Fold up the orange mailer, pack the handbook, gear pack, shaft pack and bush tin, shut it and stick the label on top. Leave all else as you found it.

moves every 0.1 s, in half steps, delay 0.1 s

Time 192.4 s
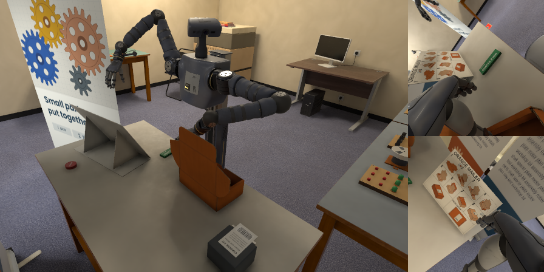C528 R368612610500600500472500404096t515488623i521606624m504606626r488607621l472601604e423522677 L480656496485597483574500433089t515505624i521402626m504402625r488401622l473401605e581592494

L439516586513492491500e426514452
L442518586513494491500e417514454
L444524587513496491500
L447528587511496492500
L450530585510494493500
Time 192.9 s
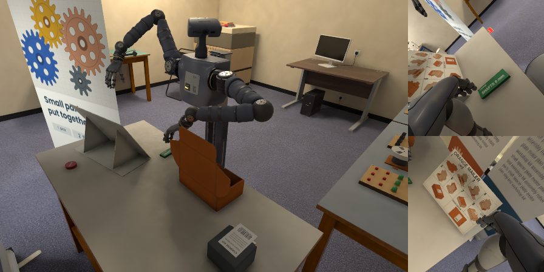C528 R368612610500600500472500404096t515488623i521606624m504606626r488607621l472601604e423523677 L464661519495600493577499437089t515505624i521402626m504402625r488401622l473401605e560596481

L452530581511494495500
L460526568509496496500
L473518549
L484510529502498499500
L495506514
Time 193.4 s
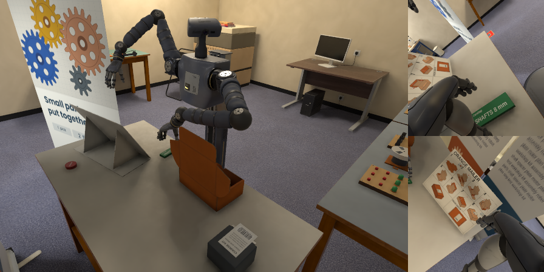C528 R368612610500600500472500404096t515488623i521606624m504606626r488607621l472601604e423522677 L454668537500600499580500439089t515505624i521402626m504402625r488401622l473401605e538605477

L500502503
hold
hold
L502514499t500492500i500507500m500508500r500508500l500505502
L502530499t500488500i500511500m500512500r500512500l500508504
L502546499t500489500i500511500m500512500r500512500e497514502
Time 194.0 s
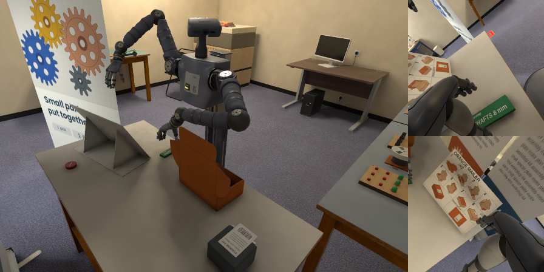C528 R368612610500600500472500404096t515488623i521606624m504606626r488607621l472601604e423523677 L454669538500600500580500440085t515504625i521404626m504403625r488403622l473402606e536606477

L502552499t500489500i500511500m500512500r500512500l500509502
L502546499t500489500i500511500m500512500r500512500l500515501
L503536500t500490500i500511500m500512500r500512500l500514500
L501524502t500490500i500512500m500512500r500512500l500512500
L500516500t500491500i500508500m500505500r500505500l500505500
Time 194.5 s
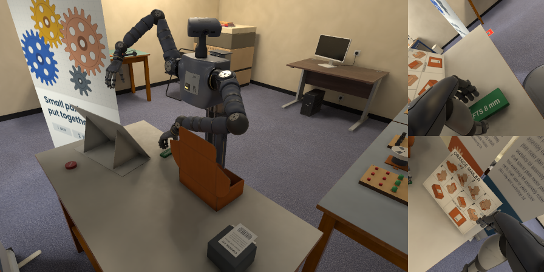C528 R368612610500600500472500404096t515488623i521606624m504606626r488607621l472601604e423522677 L454681538500600500580500440048t515485625i521422626m504424625r488423622l473421609e535611478

L499508498t500491500i500506500m500505500r500505500l500506500
Lt500498499i500502499m500501499r500501500l500506500
Lt500491498i500506499m500504499r500502500
Lt501483496i499509498m500505498r500503499
Lt501481496i499510498
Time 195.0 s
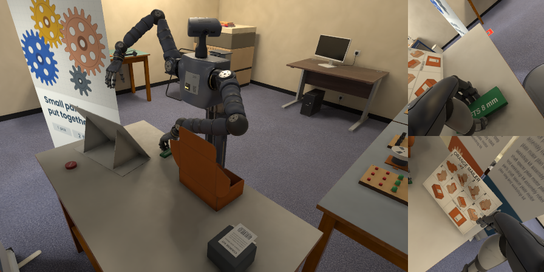C528 R368612610500600500472500404096t515488623i521606624m504606626r488607621l472601604e423522677 L454683538500600500580500440037t515481625i521429626m504429625r488429622l473430609e535612478

Lt501480495i499512497m500508498l500503500
hold
L500502500
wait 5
L500490500
L503476498
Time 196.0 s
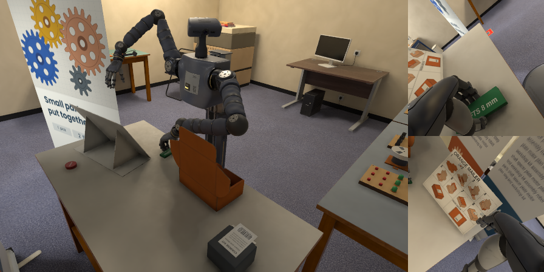C528 R368612610500600500472500404096t515488623i521606624m504606626r488607621l472601604e423522677 L454683538500600500580500440035t515480624i521430625m504430625r488430621l473435609e535612478

L508458487
L516448471500502500500
L531448448500504500500
L546454430500506500500
L556460420502506499500
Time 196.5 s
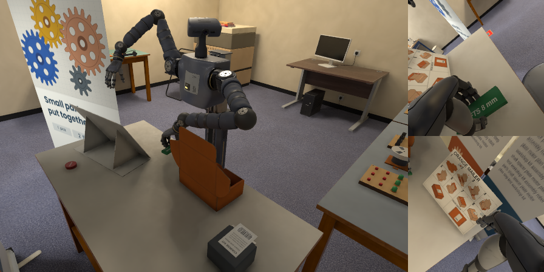C528 R368612610500600500472500404096t515488623i521606624m504606626r488607621l472601604e423522677 L459672530500600500579500438035t516480624i520430625m504430625r488430621l473435609e543604478

L562460418502506499500
L568460419500506500500
L569460421500508500500t499480495
L570462423500508500500
L570464420499508498500
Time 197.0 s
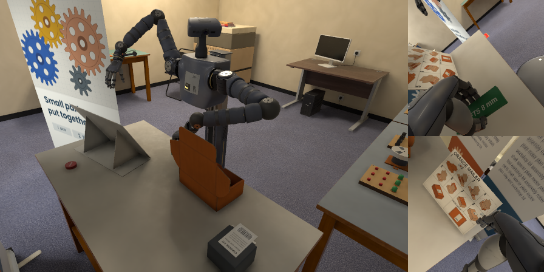C528 R368612610500600500472500404096t515488623i521606624m504606626r488607621l472601604e423522677 L476661508499600500575501434035t515480624i520430625m504430625r488430621l473435609e567595485

L571470417500508497500
L570478415500508497500
L565488412499510498500
L558502409499510498500
L545522418500508497500
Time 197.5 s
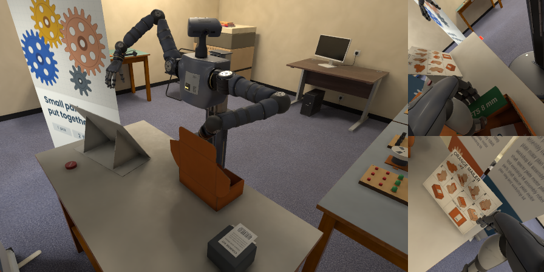C528 R368612610500600500472500404096t515488623i521606624m504606626r488607621l472601604e423522677 L494655486499600500569501428035t515480624i520430625m504430625r488430621l473435609e580591493

L531542433500506497500
L517564458
L508576480
L504574495
L500562500
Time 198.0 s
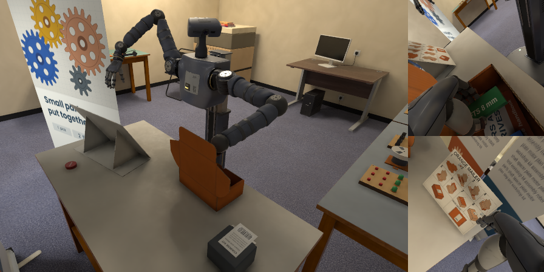C528 R368612610500600500472500404096t515488623i521606624m504606626r488607621l472601604e423522677 L500670473500600501567500425035t515480624i520430625m504430625r488430621l473435609e577594490

L498546501498502501500e487504489
L501532502
L500518500
L501512502
hold
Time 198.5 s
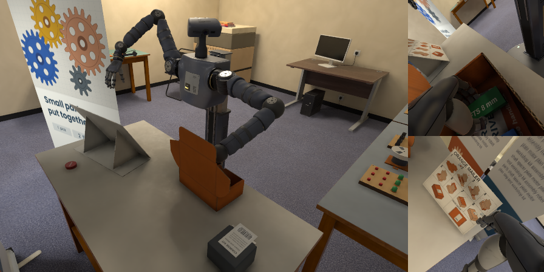C528 R368612610500600500472500404096t515488623i521606624m504606626r488607621l472601604e423523677 L500680473500600500566500425035t515480624i520430625m504430625r488430621l473435609e573596488

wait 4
L501500502
hold
hold
hold
R508502501497498500500 Lt500490498i500506499m500504499r500501500
R517506503496496501500e503514528 Lt500499500i500501500m500501500r500501500
